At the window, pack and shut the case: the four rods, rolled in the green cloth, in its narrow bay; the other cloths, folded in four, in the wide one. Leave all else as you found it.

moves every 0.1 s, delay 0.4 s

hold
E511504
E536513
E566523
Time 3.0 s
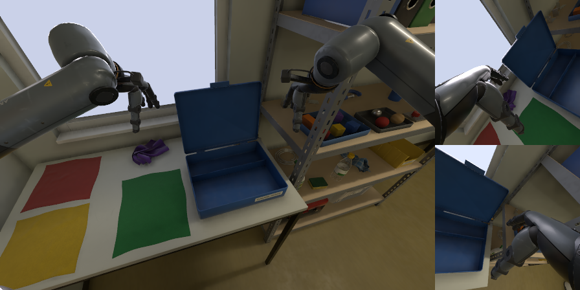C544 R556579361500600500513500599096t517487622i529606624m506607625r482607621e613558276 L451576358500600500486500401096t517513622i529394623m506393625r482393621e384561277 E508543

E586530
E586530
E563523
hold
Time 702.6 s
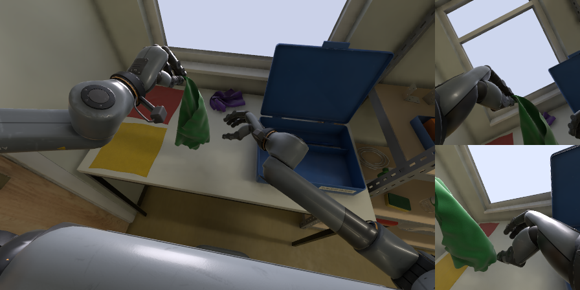C557 R510622344420557520517490598046t517515624i526578625m506578624r485579621e600609241 L479572347537572559488567426000t517462625i524448625m506448625r487452621e381529262 E510556

hold
hold
hold
R503502500500500502500
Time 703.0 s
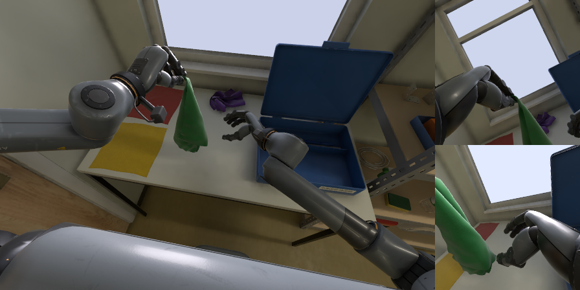C557 R510622344420557520517490598049t517514623i527579625m506580624r484580621e600609241 L479572347537572559488567426000t517462625i524448625m506448625r487452621e381529262 E510556

R506503499500500503500
R510504498500500505500
R513505497500500507500
R516508497499500508500
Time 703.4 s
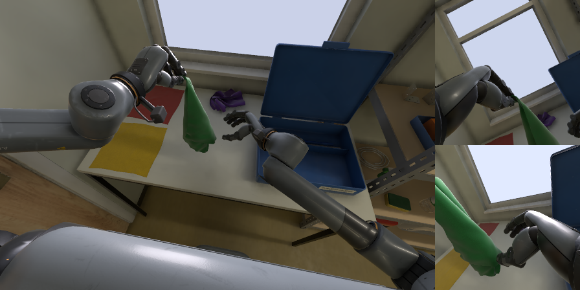C557 R510622344420557520517490598049t517513623i526579625m506580624r484580621e600609241 L479572347537572559488567426000t517462625i524448625m506448625r487452621e381529262 E510556

R518508497499500509500
R517507497499499509500
R514507497499499508500
R510505498499500506500
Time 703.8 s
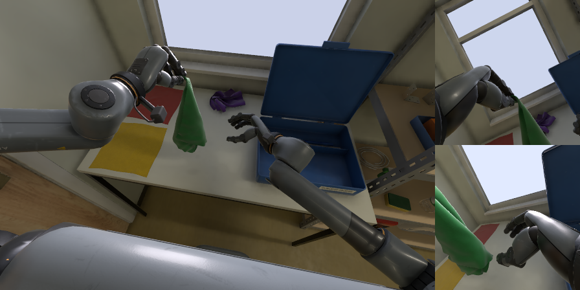C557 R515624344416550520518492598049t517513623i527579625m506580624r484580621e602608238 L479572347537572559488567426000t517462625i524448625m506448625r487452621e381529262 E510556

R507503498499500504500
R504502499
hold
R500500500
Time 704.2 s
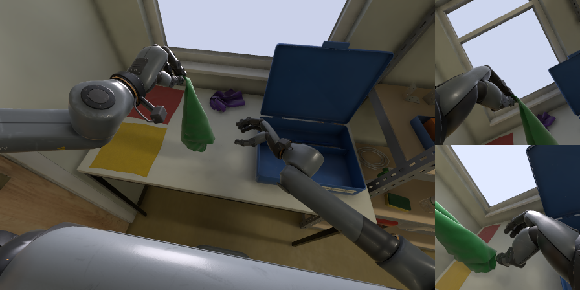C557 R521627342410540518518496598049t517513623i527579625m506580624r484580621e606605234 L479572347537572559488567426000t517462625i524448625m506448625r487452621e381529262 E510556

hold
hold
hold
hold
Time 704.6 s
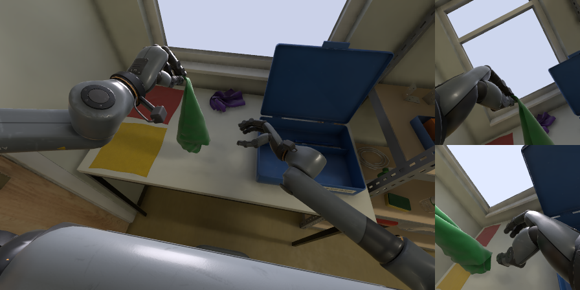C557 R522628342409537518518497598049t517513623i527579625m506580624r484580621e607604233 L479572347537572559488567426000t517462625i524448625m506448625r487452621e381529262 E510556

hold
hold
hold
hold
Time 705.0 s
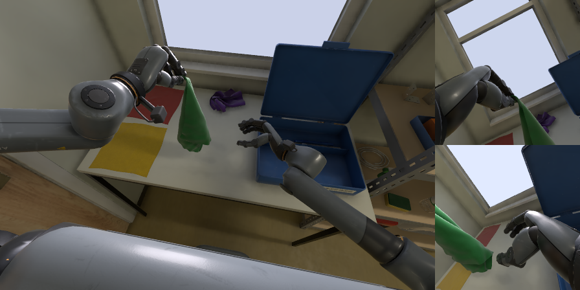C557 R522628342409538518518497598049t517513623i527579625m506580624r484580621e607604233 L479572347537572559488567426000t517462625i524448625m506448625r487452621e381529262 E510556

hold
hold
hold
hold
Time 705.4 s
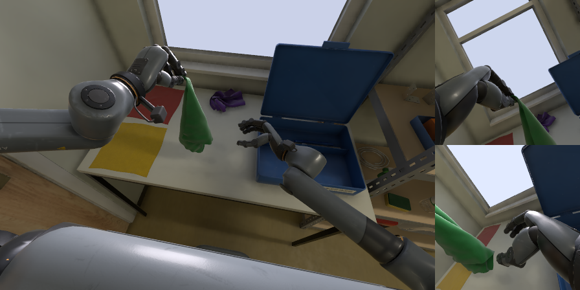C557 R522628342409538518518497598049t517513623i527579625m506580624r484580621e607604233 L479572347537572559488567426000t517462625i524448625m506448625r487452621e381529262 E510556

hold
hold
hold
hold
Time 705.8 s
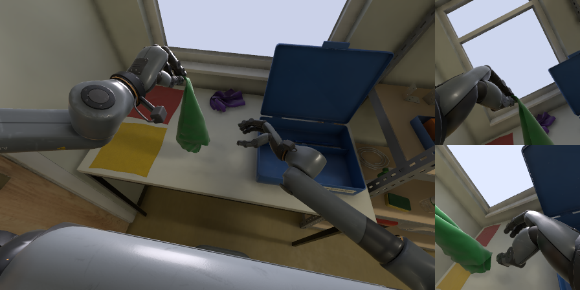C557 R522628342409538518518497598049t517513623i527579625m506580624r484580621e607604233 L479572347537572559488567426000t517462625i524448625m506448625r487452621e381529262 E510556

hold
hold
hold
hold
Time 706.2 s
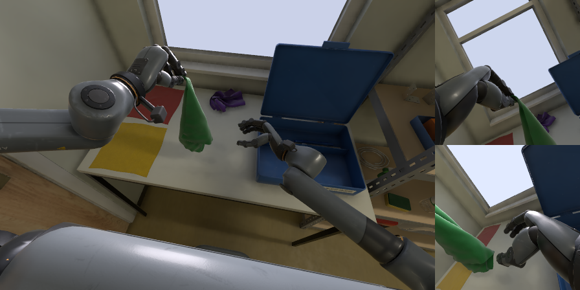C557 R522628342409538518518497598049t517513623i527579625m506580624r484580621e607604233 L479572347537572559488567426000t517462625i524448625m506448625r487452621e381529262 E510556

hold
hold
hold
hold
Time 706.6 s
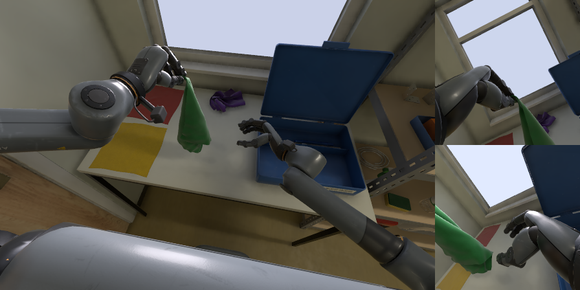C557 R522628342409538518518497598049t517513623i527579625m506580624r484580621e607604233 L479572347537572559488567426000t517462625i524448625m506448625r487452621e381529262 E510556

hold
hold
hold
hold
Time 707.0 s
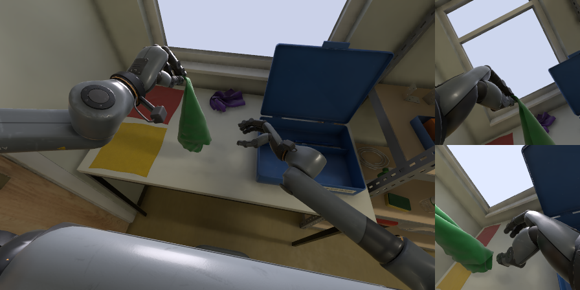C557 R522628342409538518518497598049t517513623i527579625m506580624r484580621e607604233 L479572347537572559488567426000t517462625i524448625m506448625r487452621e381529262 E510556

hold
hold
hold
hold
R500499500 L500499500
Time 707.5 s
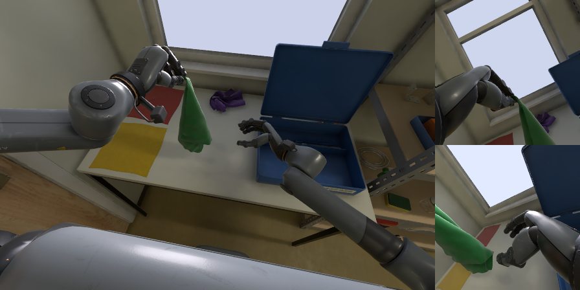C557 R522628342409538518518497598049t517513623i527579625m506580624r484580621e607604233 L479572347537572559488567426000t517462625i524448625m506448625r487452621e381529262 E510556

R500495500e500495500 L500495500e500495500
R500488500e500488500 L500488499e500488500
R500480500e500481500 L500480499e500481500
R500475499e501477500 L500474499e500479499
R500472499e502476500 L500472500e499478498
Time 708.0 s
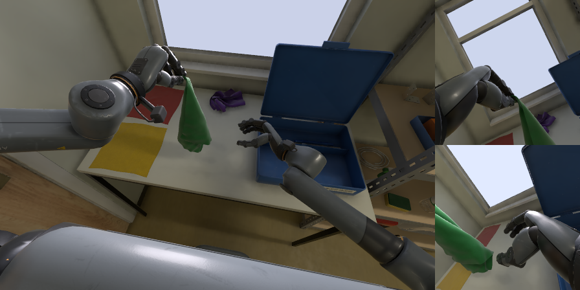C557 R522628342409538518518497598049t517513623i527579625m506580624r484580621e607604233 L479572347537572559488566426000t517462625i524448625m506448625r487452621e381529262 E510556

R500474500e501477500 L500475500e500479499
R500477500e500479501 L500478500e500479500
R500480500e500479500 L501478500e500479500
R500481500e500480500 L500480500e500479501
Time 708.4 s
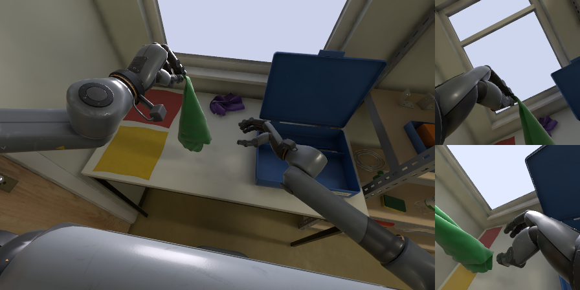C557 R523627342409538518518497598049t517513623i527579625m506580624r484580621e608605233 L479571347537572559488567426000t517462625i524448625m506448625r487452621e381531262 E510556

R500480500e500479500 L500480500e500479501
R500483500e499480500 L500484499e501478502
R500491500e498486500 L500491499e502482503
Re498495499 L500498500
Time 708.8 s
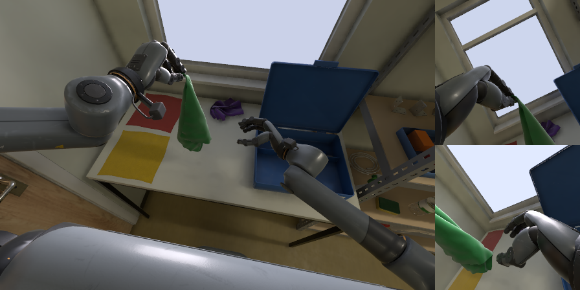C557 R522626342409538518518497598049t517513623i527579625m506580624r484580621e608604233 L479570347537572559488566426000t517462625i524448625m506448625r487452621e381530261 E510556

hold
hold
hold
hold
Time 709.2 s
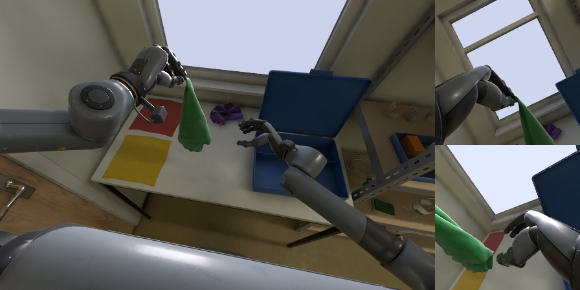C557 R522628342409538518518497598049t517513623i527579625m506580624r484580621e607604233 L479573347537572559488567426000t517462625i524448625m506448625r487452621e381530262 E510556

R500500499501500503500t500504500i500496499m500497500r500497500
R499502498501500506500t500510500i499490499m500492500r501491500
R498506497500500509500t500513500i499488499m500488500r501488500
R496507497500500511500t500507500i499493500m500492500r501492500
R494509496501500514500t501505499i500498500m500499500r500495500
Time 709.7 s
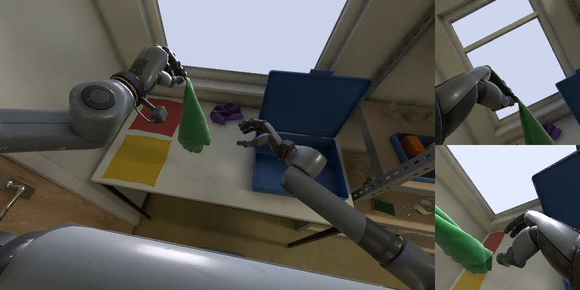C557 R522628342409538518518497598049t517513623i527579625m506580624r484580621e607604233 L479572347537572559488567426000t517462625i524448625m506448625r487452621e381529263 E510556

R492511495502499516500t500499500m500499500r500499500
R490513494502499517500t500502500i500498500m500497500r500498500
R488513495502500517500r500498500
R485516495502500517500t500506499i500497500m500499500e480515504
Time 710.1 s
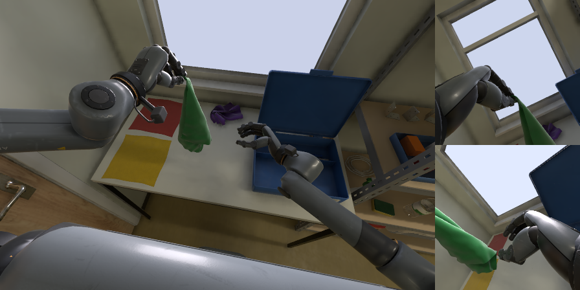C557 R521629341405526518518498598028t517524623i525568624m506569624r485569621e605606231 L479572347537572559488567426000t517462625i524448625m506448625r487452621e381529262 E510556

R483517495502500516500t501516496i499492498m500496499e478515507
R481516495503500514500t500501500i500499500m500499500e476513509
R480515497503500513500t501506499i500496499m500497499e475512511
R479516497502500512500t499492503i500504502m500501501
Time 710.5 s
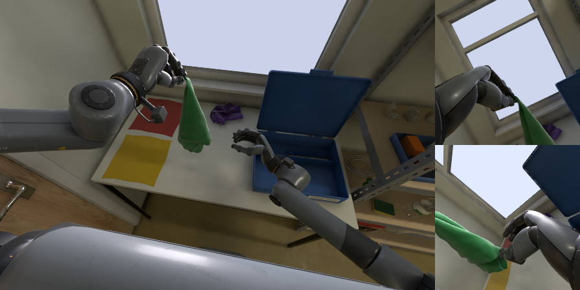C557 R517634339402501518518499598025t517526623i525567624m506567624r486567621e600610232 L479572347537572559488567426000t517462625i524448625m506448625r487452621e381529262 E510556

R480516497501500511500i500503501
R481513497501500509500
R484511498501500506500i500501500
R488508498501500504500t500499500
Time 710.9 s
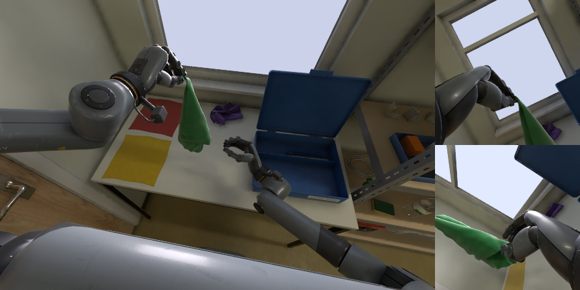C557 R509640337404478517518499598015t517533622i525563624m506565624r486566621e590616236 L479572347537572559488567426000t517462625i524448625m506448625r487452621e381529263 E510556

R491506499500500503500
R496503500500500502500
R499501500
hold
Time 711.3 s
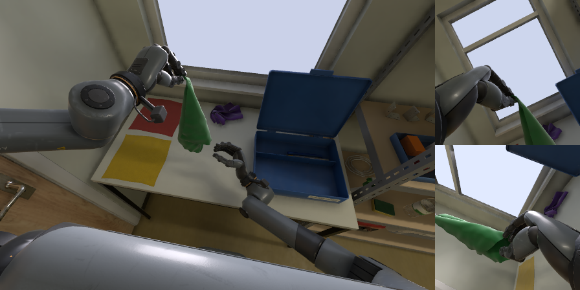C557 R501645336408465517518500598021t516528624i525566625m506566625r486566621e580619240 L479572347537572559488567426000t517462625i524448625m506448625r487452621e381529262 E510556

hold
hold
hold
hold
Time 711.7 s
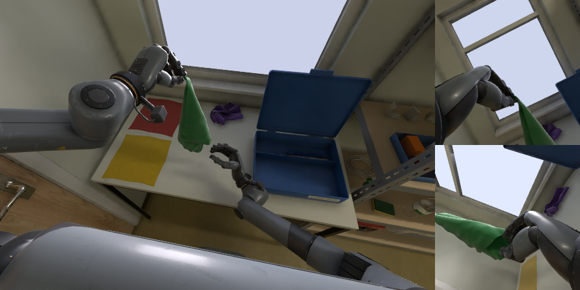C557 R499647336409462516518500598022t516527624i525566625m506566625r486566621e577620242 L479572347537572559488567426000t517462625i524448625m506448625r487452621e381529262 E510556

L500500500
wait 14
R498499500
R496498500
R494497500
R492496500
R490495499
R489494499
R490493499
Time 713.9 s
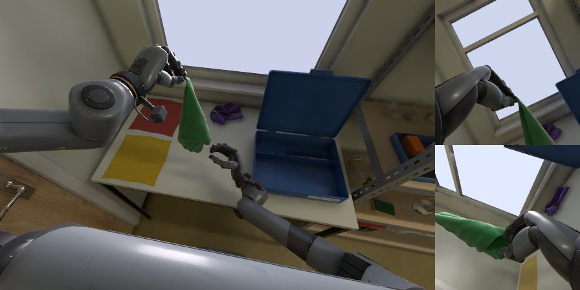C557 R498646336409462516518500598022t516527624i525566625m506566625r486566621e577620242 L479572347537572559488567426000t517462625i524448625m506448625r487452621e381529262 E510556

R491492499
R491491499
R492490499
R492490498
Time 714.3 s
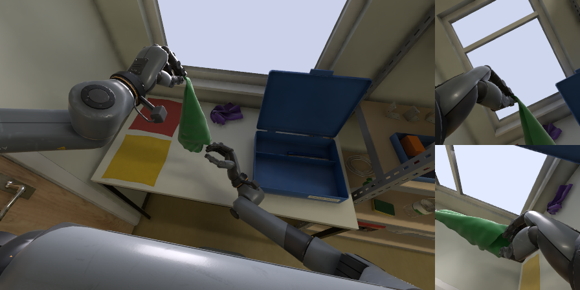C557 R494644336409462517518500598022t516527624i525566625m506566625r486566621e575621241 L479572347537572559488567426000t517462625i524448625m506448625r487452621e381529262 E510556

R492490498
R492490499
R491491499
R490492498
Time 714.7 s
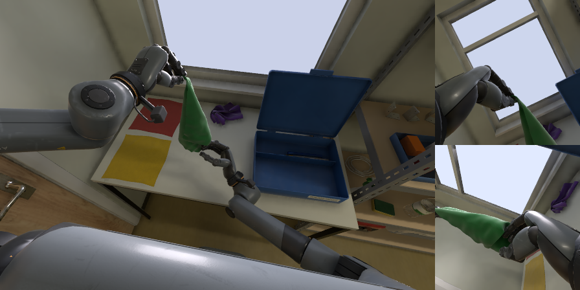C557 R490640335409462516518500598022t516527624i525566625m506566625r486566621e574621240 L479572347537572559488567426000t517462625i524448625m506448625r487452621e381529262 E510556

R490492498
R490492498
R490492499
R490492499
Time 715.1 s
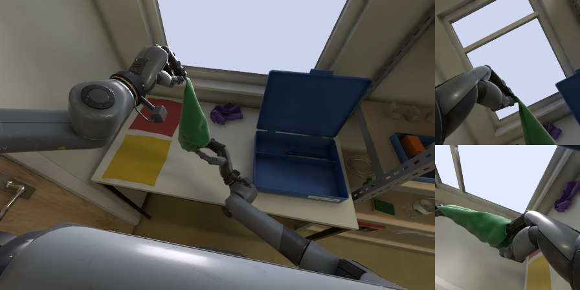C557 R487636335409462517518500598022t516527624i525566625m506566625r486566621e573622238 L479572347537572559488567426000t517462625i524448625m506448625r487452621e381529262 E510556

R490493499
R489494499
R489493499
R490494499
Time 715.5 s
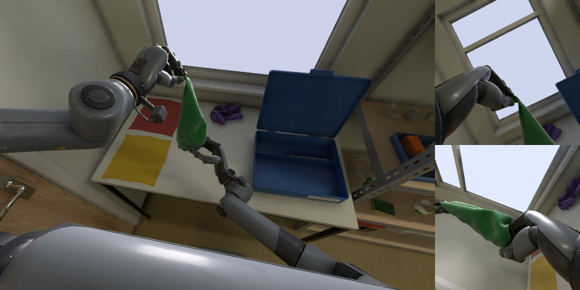C557 R482633334409462516518500598022t516527624i525566625m506566625r486566621e571622237 L479572347537572559488567426000t517462625i524448625m506448625r487452621e381529262 E510556

R492495499
R494496499499499500500
R496497500
R498499500500500500500
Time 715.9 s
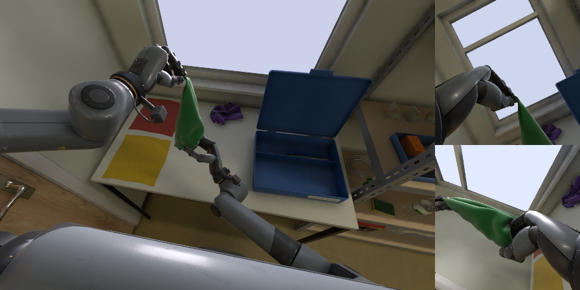C557 R478630334409462516518500598022t516527624i525566625m506566625r486566621e568623236 L479572347537572559488567426000t517462625i524448625m506448625r487452621e381529262 E510556

hold
hold
hold
hold
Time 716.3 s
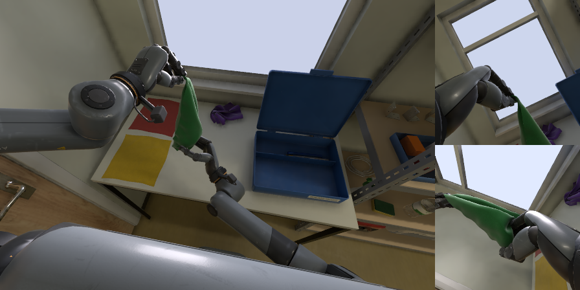C557 R475628333409462516517500599022t516527624i525566625m506566625r486566621e566623236 L479572347537572559488567426000t517462625i524448625m506448625r487452621e381529262 E510556

hold
R499500500
R497500500500500501500
R494500500501500503500
R493500500501500504500
R492500499501500505500
R491500499501500505500
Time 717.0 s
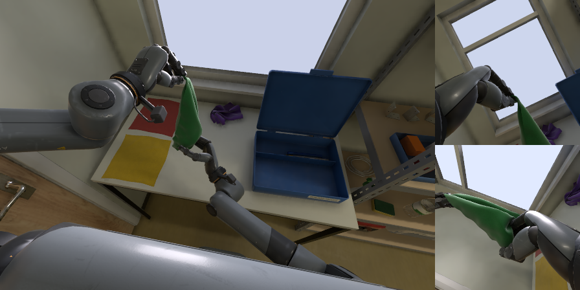C557 R474628333409462516518500598022t516527624i525566625m506566625r486566621e566623236 L479572347537572559488567426000t517462625i524448625m506448625r487452621e381529262 E510556

R490500500501500505500
R490500500501500505500
R491500499500500505500
R492500499500500504500
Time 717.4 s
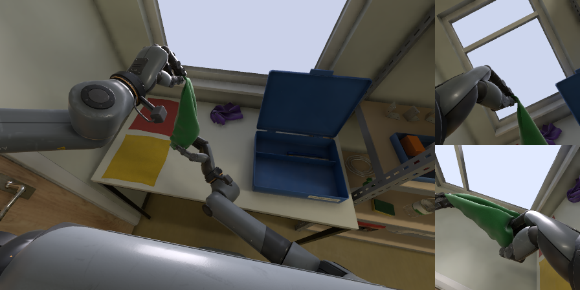C557 R472628333411457516518500598022t516527624i525566625m506566625r486566621e563623238 L479572347537572559488567426000t517462625i524448625m506448625r487452621e381529262 E510556

R495500500501500503500
R497500500501500502500
R498500500500500501500
hold
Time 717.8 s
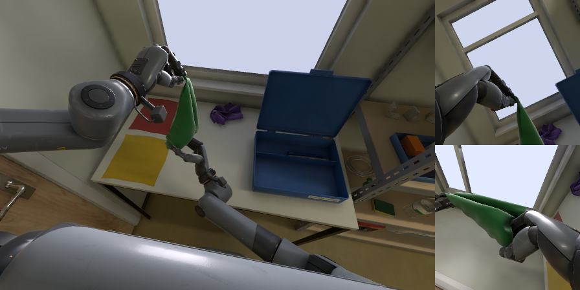C557 R468628333415450515518500598022t516527624i525566625m506566625r486566621e558623241 L479572347537572559488567426000t517462625i524448625m506448625r487452621e381529262 E510556

hold
hold
hold
hold
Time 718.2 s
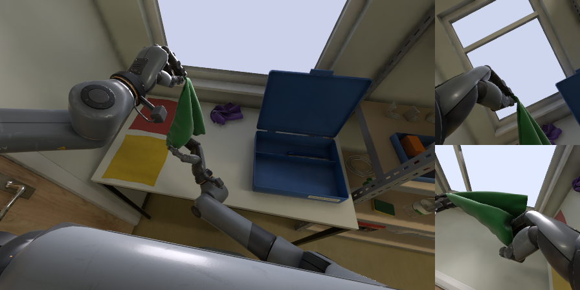C557 R466628333416447515518500598022t516527624i525566625m506566625r486566621e555623243 L479572347537572559488567426000t517462625i524448625m506448625r487452621e381529262 E510556

hold
hold
hold
hold
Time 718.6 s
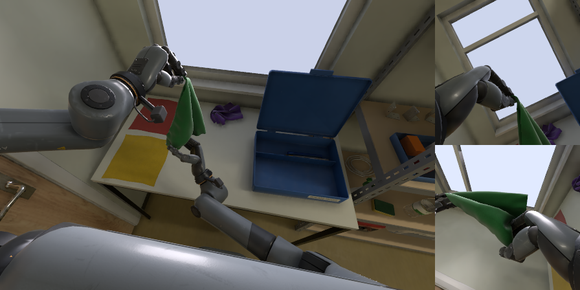C557 R466628333416447515518500598022t516527624i525566625m506566625r486566621e555623243 L479572347537572559488567426000t517462625i524448625m506448625r487452621e381529262 E510556

hold
Rt500502500i500499500m500499500
Rt500507500i500495500m500495500r500496500
hold
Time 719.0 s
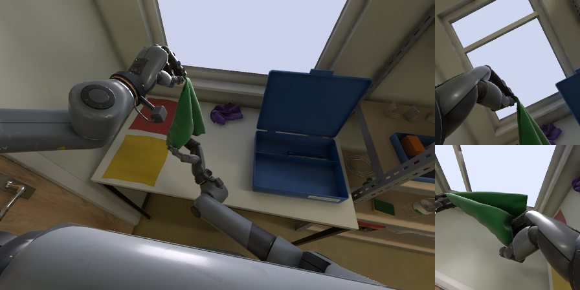C557 R466628333416447515518500598022t516527624i525566625m506566625r486566621e555623243 L479572347537572559488567426000t517462625i524448625m506448625r487452621e381529262 E510556

Rt500506500i499495500m500494500r500495500
Rt500506500i499495500m500494500r500495500
Rt500506500i499495500m500494500r500495500
Rt500506500i499494500m500494500r500495500
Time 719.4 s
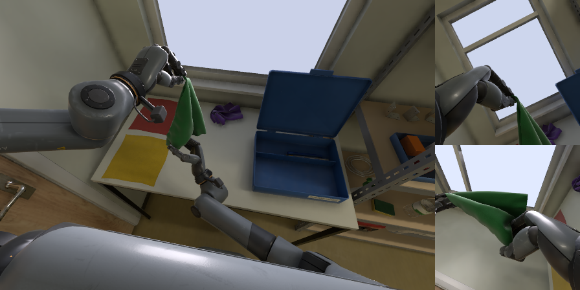C557 R466628333416447515518500598016t516531624i525564625m506563625r486564621e555623243 L479572347537572559488567426000t517462625i524448625m506448625r487452621e381529262 E510556

Rt500506500i499494500m500494500r500495500
Rt500506500i499494500m500494500r500495500
Rt500506499i499493499m500494499r500495500
Rt501505499i500495499m500498499r501494500
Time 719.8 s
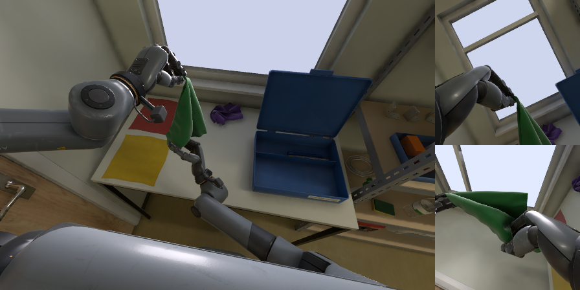C557 R466628333416447515518500598002t516538624i524558625m506556625r486559621e555623243 L479572347537572559488567426000t517462625i524448625m506448625r487452621e381529262 E510556

Rt502516495i499490497m500496498r501494500
Rt504526490i499485494m500494497
Rt505532486i498481492m500492496
hold
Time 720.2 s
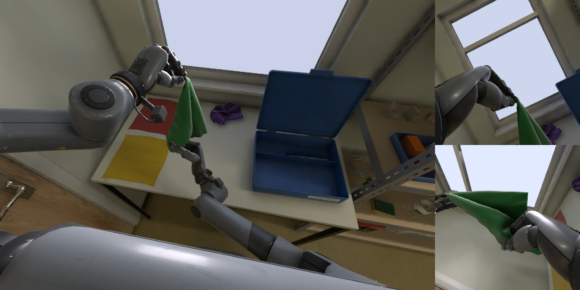C557 R466628333416447515518500598000t516540625i524554626m506550625r487553621e555623243 L479572347537572559488567426000t517462625i524448625m506448625r487452621e381529262 E510556

Rt505529487
hold
hold
hold
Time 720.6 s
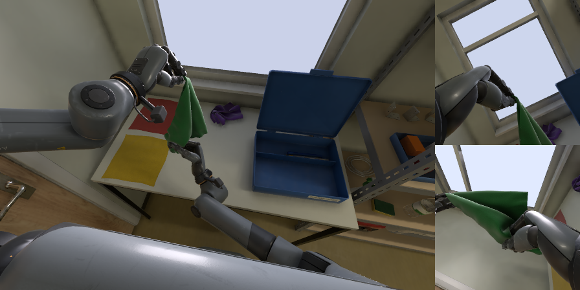C557 R466628333416447515518500598000t515543624i524553626m506549625r487548621e555623243 L479572347537572559488567426000t517462625i524448625m506448625r487452621e381529262 E510556

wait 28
R504499499500500498500 L499500500
R508498498500500496500 L499500501501500501500
R514497497500500493500 L498501502
R518495497500500490500 L497501502
R521495496499500488500 L497501503
R523493495500500487500 L497502504
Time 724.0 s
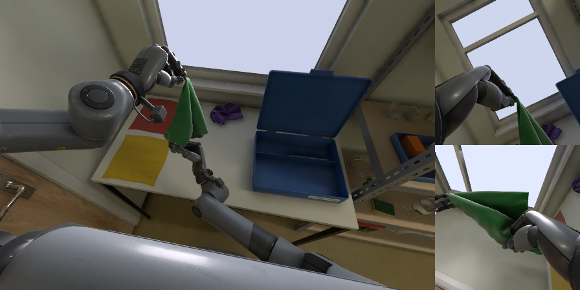C557 R467627333415449515518500598000t515544624i524553626m506550625r487547621e556623242 L479572347537572559488567427000t517462625i524448625m506448625r487452621e381529262 E510556

R524492495500500485500 L497503505
R524492496501501485500 L497503505
R523491496501501485500 L497503505499500500500
R523491496501501485500 L498504504
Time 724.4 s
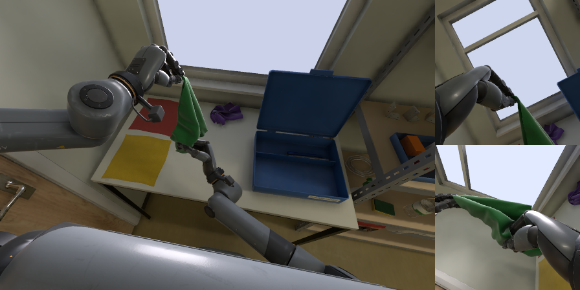C557 R474626331408463515517498598000t515544624i524553626m506550625r487547621e565624236 L477573349537572559487567427000t517462625i524448625m506448625r487452621e381530262 E510556

R522490496501502485500 L498504504
R520490497502502485500 L498504505499500501500
R520490499502502486500 L498504505
R520489501502503485500 L499504505
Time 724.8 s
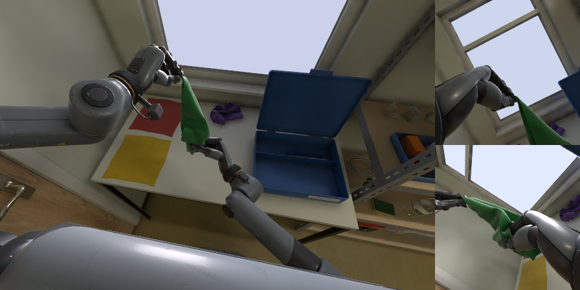C557 R483624330403482516518494598000t515544624i524553626m506550625r487547621e575622227 L476574351537572559487567427000t517462625i524448625m506448625r487452621e381529262 E510556

R519489502503503485500 L499504505499500500500
R518489503503502485500 L499504504
R518489504503502486500 L499504504
R518487506503503486500 L500505504499500500500
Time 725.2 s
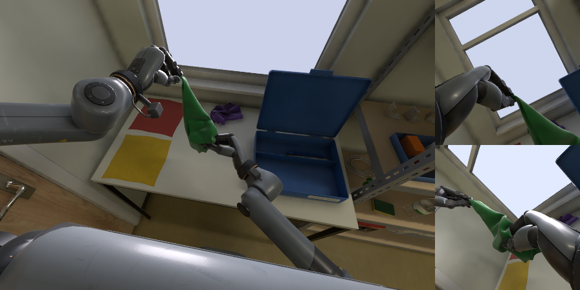C557 R493620329402506519518487597000t515545624i524554626m506550625r487547621e581621221 L475576353536573558486566426000t517462625i524448625m506448625r487452621e382529264 E510556

R517487506504504485500 L500505505
R516487507504504485500 L500504505e504493506
R515488507503503485500 L500504504e505493506
R515487507503503485500 L500504504499500500500e504494505
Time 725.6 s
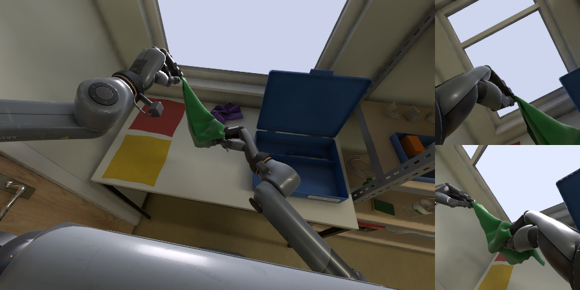C557 R502616330407527524518478596000t515545624i524554626m506550625r487547621e585619218 L475578355536574557486565425000t517462625i524448625m506448625r487452621e383528265 E510556

R514487507503504486500 L500505504
R513487507503505486500e507497511 L500505504
R513487508503505486500e507497514 L500505504
R512487508503505486500 L500505504
